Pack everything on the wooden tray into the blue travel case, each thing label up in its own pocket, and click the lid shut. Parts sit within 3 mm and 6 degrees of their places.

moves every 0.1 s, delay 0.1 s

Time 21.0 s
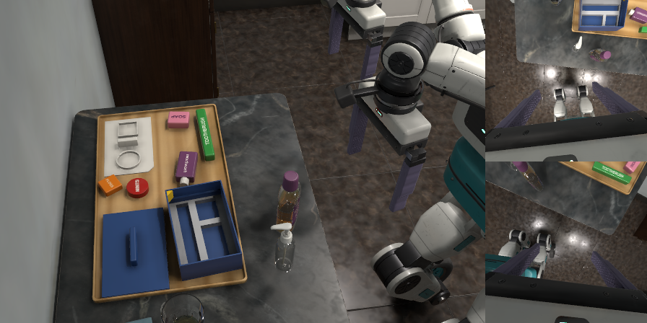C547 R558698503500600500462500593128e602643563 L555683410500600500462500592128e622630377

hold
B504500500
B513500500
B525500500
B537500500
B547500500
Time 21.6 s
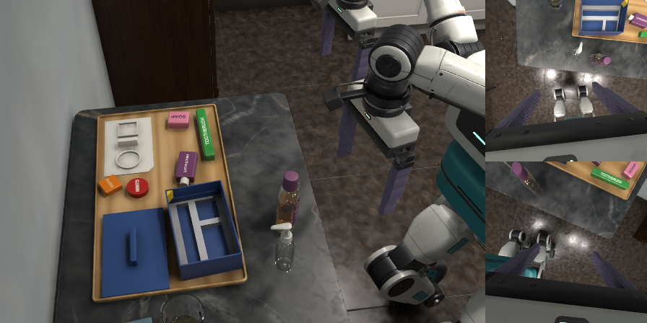C547 R551698500500600500462500593128e597643561 L549683407500600500462500592128e616630375

B555500500
B560500500
B562500500
B561500500
B557500500
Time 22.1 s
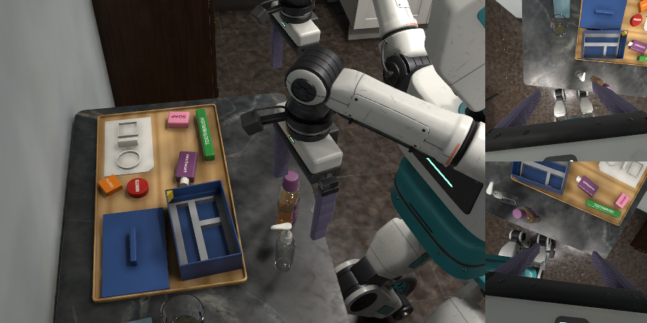C547 R521698488500600500462500593128e568643549 L519683395500600500462500592128e588630363

B552500500
B544500500
B534500499
B522500499
B509500500
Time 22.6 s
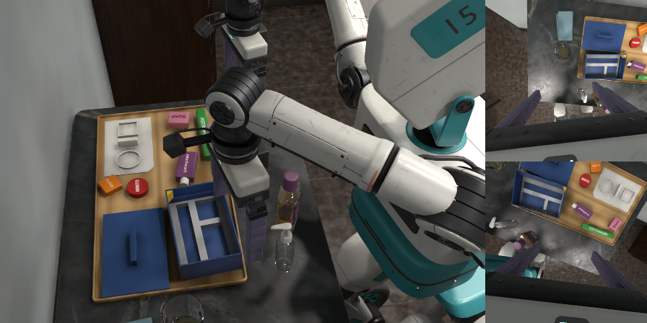C547 R498698479500600500462500593128e543642539 L495683385500600500462500592128e563630353

hold
hold
hold
hold
hold
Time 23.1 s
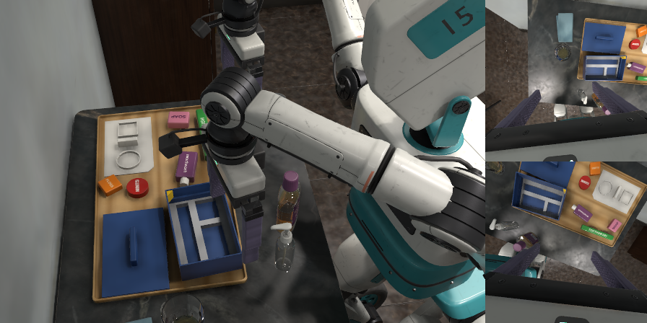C547 R498698478500600500462500593128e542642538 L495683385500600500462500592128e561630352

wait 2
R500500501500501500500
R499500502499502500500
R499499504498504500500
R499499507498506500500
R498499508498508500500
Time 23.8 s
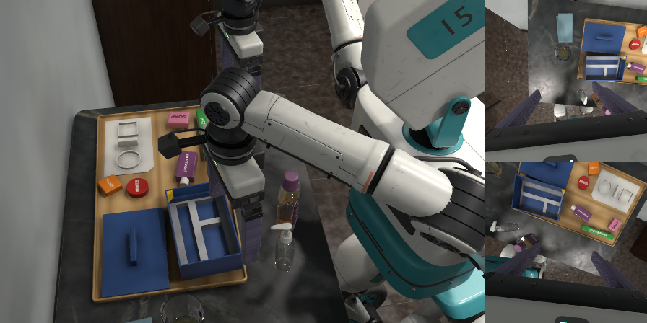C547 R497697479500600498465501594128e542644539 L495683385500600500462500592128e561630352

R497499509497510500500e508506507
R498500510496512500500
R498501511495513500500
R497501512495513499500
R497502512494514499500
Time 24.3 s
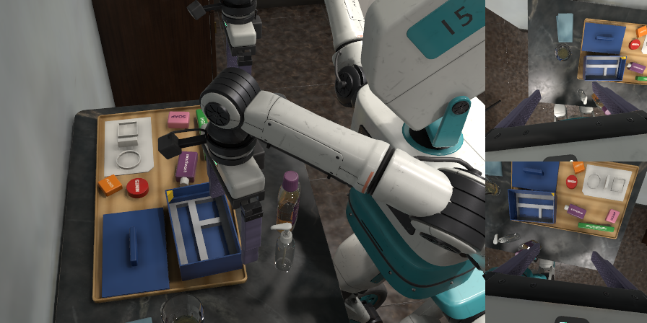C547 R496697485499600491485509599128e545650544 L495683385500600500462500592128e561630352

R498503512494516498500
R498505511494516497500
R497506510493516496500e503522510
R497507508493516496500e500525510
R497508506493515495500e498526509
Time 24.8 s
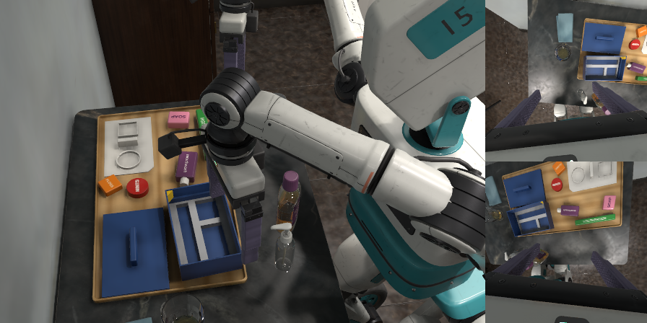C547 R495699491499598478516522596128e548661551 L495683385500600500462500592128e561630352

R497509503493515494500e495526507
R496510501493514493500e492525505
R495510498494513493500e490525504
R495510496495513492500e486526502
R495509493496512492500e483522499
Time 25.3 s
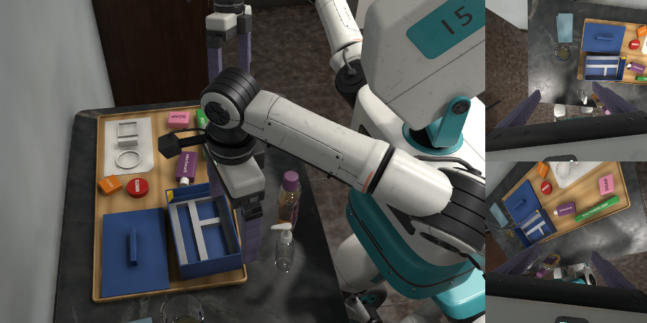C547 R492704492502593465545531584128e546675555 L495683385500600500462500592128e561630352

R494508490497510492500e480519497
R494507489499510492500e478517496
R494506488500509492500e478513495
R493504487501509492500e477508493
R493503486503509493500e477505491
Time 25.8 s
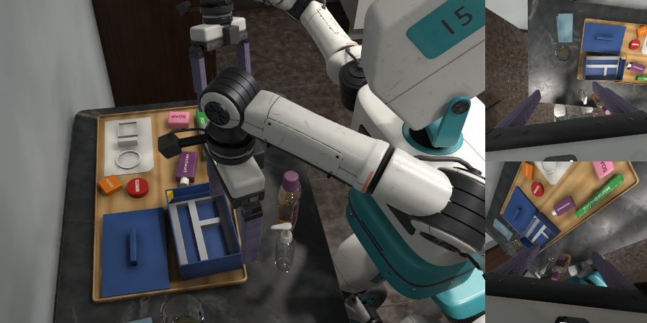C547 R489709487509591459565526571128e535686553 L495683385500600500462500592128e561630352

R493501486504508494500e477503490
R494499488505508495500e478500489
R494498489507508496500e481493490 Le500499499
R494497491508509497500e484490489
R493494492509510498500e483487488
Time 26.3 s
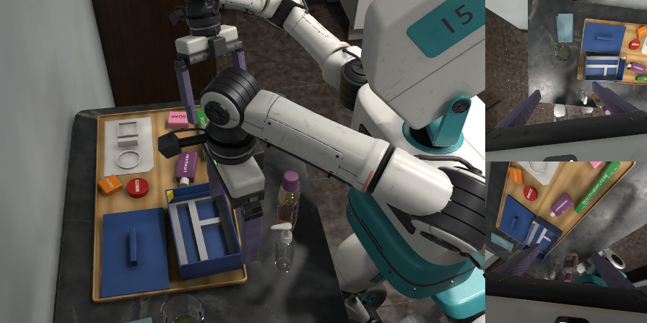C547 R486709480513593465578512561128e523686547 L495683385500600500462500592128e561629352

R492493493510510499500e485482488
R493493496509510500500e489482490
R494492498509510500500e491484491
R495492500509510501500e493485492
R495492501508509502500e496484493
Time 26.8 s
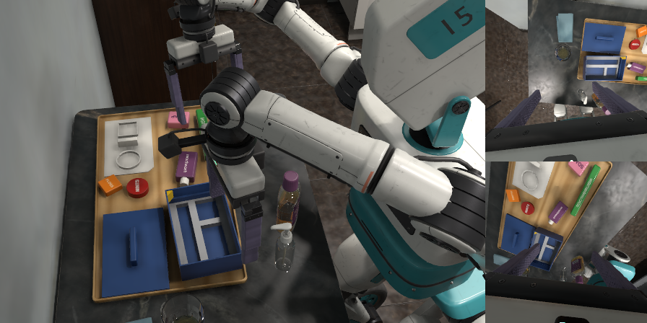C547 R482706477510597480589500546128e515678541 L495683385500600500462500592128e561630352

R495491502507509502500e498484494
R495491503507509502500e498485494
R496492504507508503500e499486495
R496493504506508503500e501487496
R497493504505507502500e501489497
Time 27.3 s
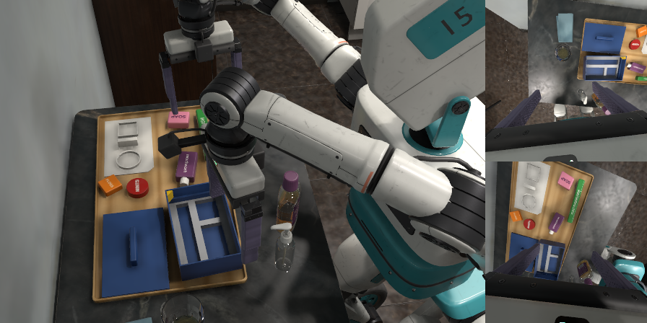C547 R479701478504600493596498529128e514669538 L495683385500600500462500592128e561630352

R498494503504505502500e501491497
R498495503503504502500e502492498
R499496502502503501500
R499498501501502500500
hold
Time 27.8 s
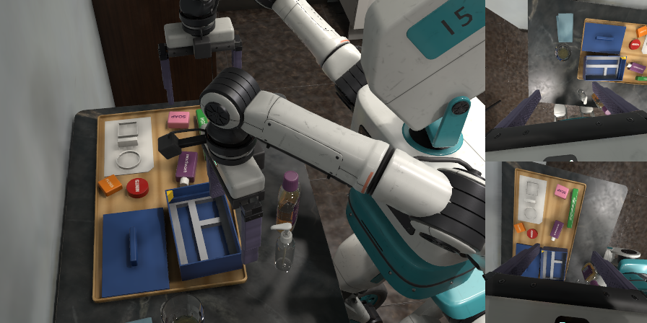C547 R478698480500600500598500519128e515664536 L495683385500600500462500592128e561630352

hold
hold
hold
R496509509500507500460 L503511493500500500460
R492518518500515500460 L506523485500500500460
R488525525500523500460 L509535476500500500460
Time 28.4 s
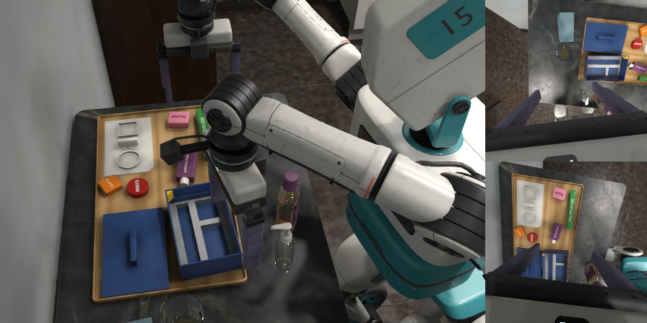C547 R477701483500600500599500511128e515666537 L496687383500600500462500592124e561630350

R486529529500530501460 L512543470500500500460e513504467
R486530529500533501464 L514547468500500500478e514506468
R486529528500534500500 L513544470e511508471
R486527527501535500500 L510535476e507508478
R487526527501535501500 L507524484e505506486
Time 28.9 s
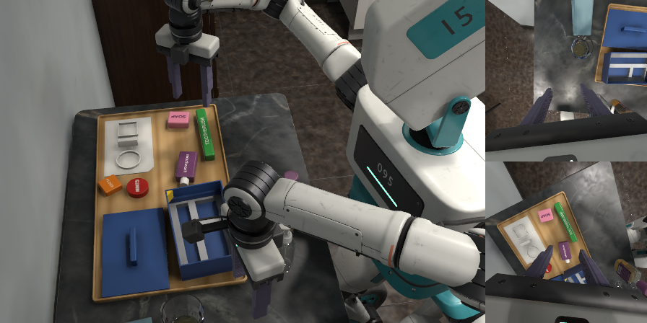C547 R469716498500600499588499453064e520677544 L502710367500600500462500592070e568633333

R488526527500534501500 L504512492
R487526526500534500500
R487528527500534500500
R487529528500534501500
R486531529501534501500
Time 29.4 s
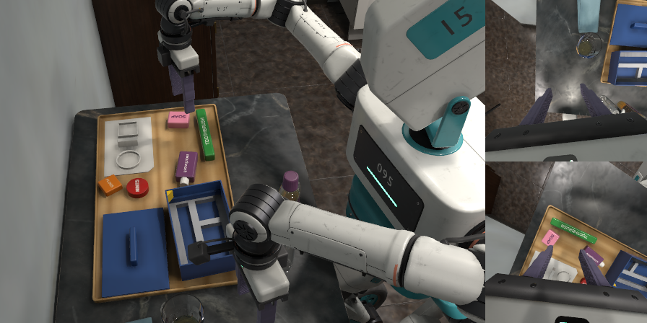C547 R462732513500600499540499408064e524685548 L504715364500600500462500592070e569635329

R486533528501531500500
R490530521500522500500
R494524512500512501500
R497512505501505501500
R499503501
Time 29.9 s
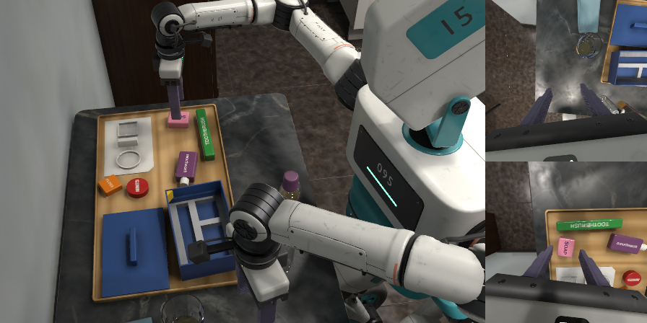C547 R457747525500600500498500400064e527689549 L504715364500600500462500592070e569635329

R500500500
hold
hold
hold
R500510499
R500520499499500500500
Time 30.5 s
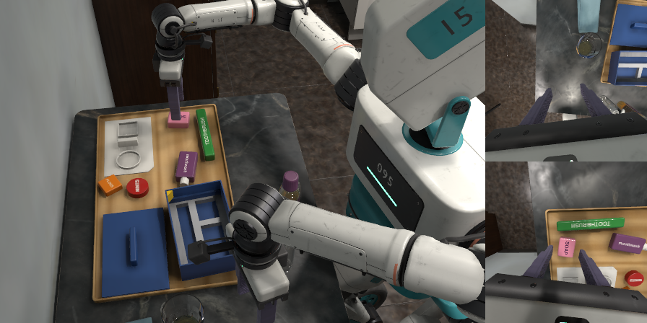C547 R456748525500600500498500400064e527689549 L504715364500600500462500592070e569635329

R499520500
R499515500
R500508499
hold
R500500500
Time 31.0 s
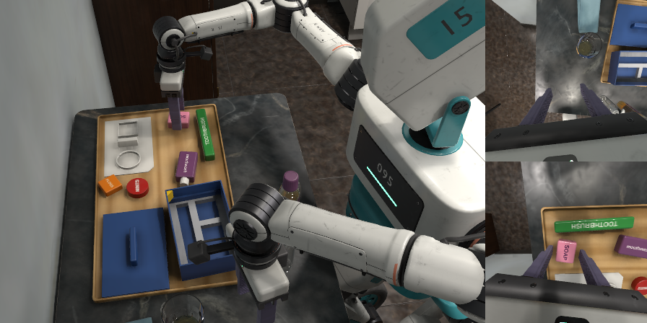C547 R456756524500600500498500400064e527690550 L504715364500600500462500592070e569635329

hold
R500500500500500500460
R500500500500500500460
R500500500500500500460
hold
R500500500500500500460
R500500500500500500490
R500498500500500500490
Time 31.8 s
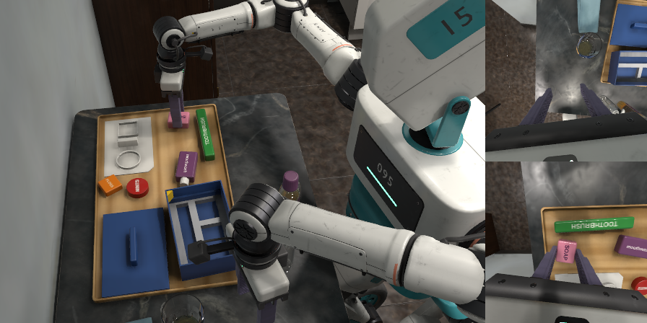C547 R456756524500600500498500400045e527690550 L504715364500600500462500592070e569635329

R500488499500503500490
R502477494500506500500
R506470479500512500500
R510470464500519500500
R514478453500524500500
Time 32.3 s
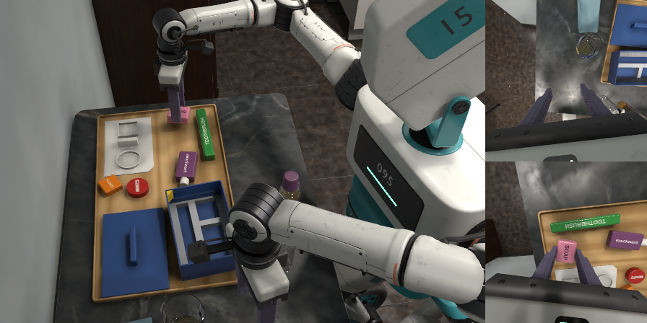C547 R458747520499600499487499401045e527689549 L504715364500600500462500592070e569635329

R516487447500527499500
R517492444500529499500e484483489
R517494443499530500500e482481487
R517494443499531500500e480480484
R517495443498531499500e477479479
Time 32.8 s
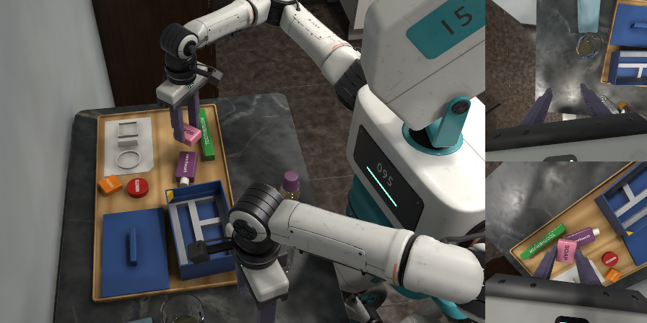C547 R466739491499600501440500420045e519681544 L504714364500600500462500592070e569634329

R516494443498529499500e476477475
R517494443499528500500e475476470
R516496444499525500500e476477467
R515499449499520499500e479479467
R511505463499513499500
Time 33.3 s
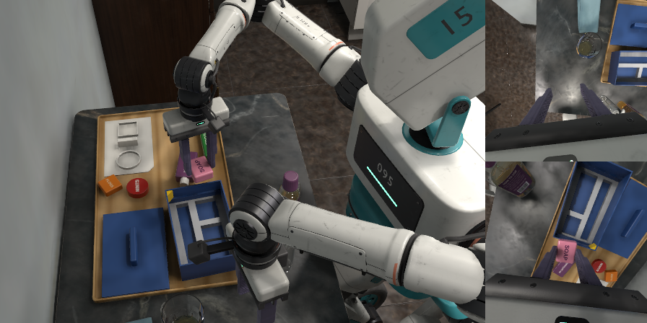C547 R475736460499600501407499463045e505668529 L504715364500600500462500592070e569635329

R506509477499508500500
R502507489
hold
R500500500
hold
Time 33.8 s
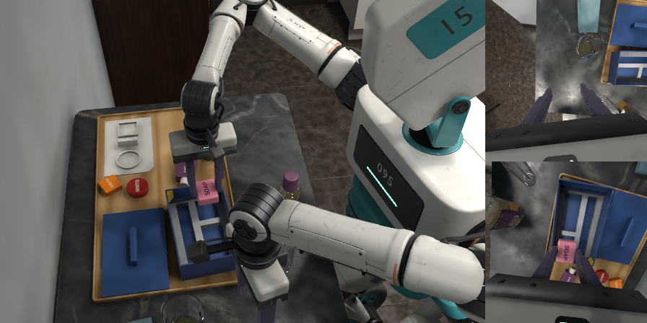C547 R479739449500600500403500476045e500665520 L504715364500600500462500592070e569635329

R500501500
R499509501
R499518501
R499523501
R500525500
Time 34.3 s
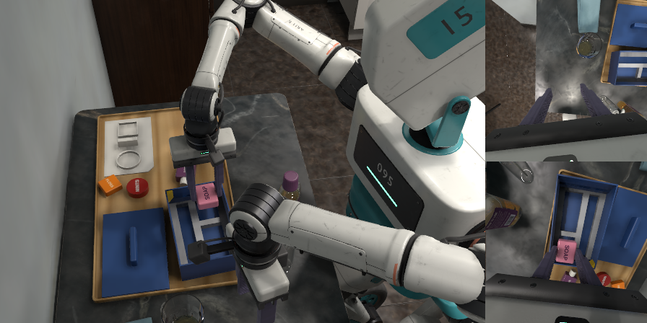C547 R478744449500600500403500476045e499666520 L504715364500600500462500592070e569635329

R500520500
R500515500
R500512500
R500510500
R500506500
